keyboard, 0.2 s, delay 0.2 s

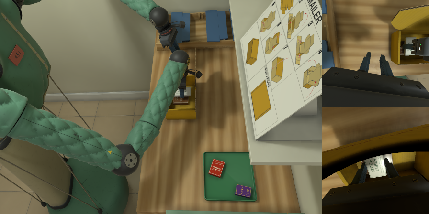R -26 1115 943, 0 100 -1, -7 -1 -100, 49. L -41 1015 1120, 31 94 -11, -31 -1 -95, 27. Base. Camera 1161, -9 79 61, 99 12 0

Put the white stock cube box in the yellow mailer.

R> f3 w1 z15
